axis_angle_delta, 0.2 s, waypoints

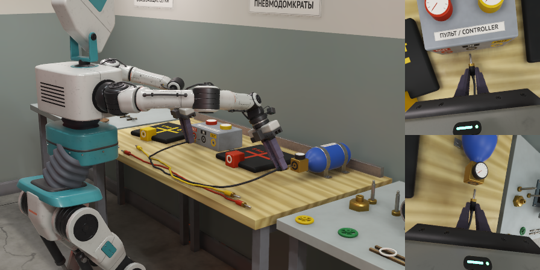R 528 -556 70, 21 -42 -89, -11 -91 40, 16. L 604 30 44, 26 -3 -96, -12 -99 0, 16. Base. Camera -1041 -1822 708, 66 71 -25, 73 -68 0

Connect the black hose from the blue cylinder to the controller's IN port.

right position: 0.1 0.2 -0.1; gripper: 0.0
left position: 0.0 -0.1 0.0; gripper: 0.0
